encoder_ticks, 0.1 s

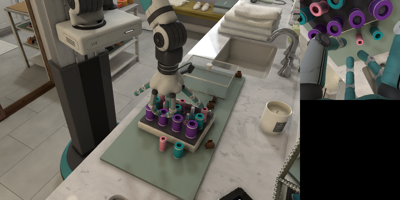R joints 6 30 106 0 44 54, 575 -56 162, -1 0 -100, 49 -87 0, 32, tips 0 -24 146, 111 -36 131, 14 20 146, -14 20 146, -111 -36 131. Torso joints 771. Base. Camera 970 -501 672, -57 54 -62, 69 73 0
2119,2393,3257,2045,2546,2666,32,0,-24,146,111,-36,131,14,20,146,-14,20,146,-111,-36,131,771,0,0,2048

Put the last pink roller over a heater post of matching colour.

2152,2449,3196,2051,2548,2637,32,0,-24,146,112,-36,130,13,20,146,-14,20,146,-112,-36,130,771,0,0,2048
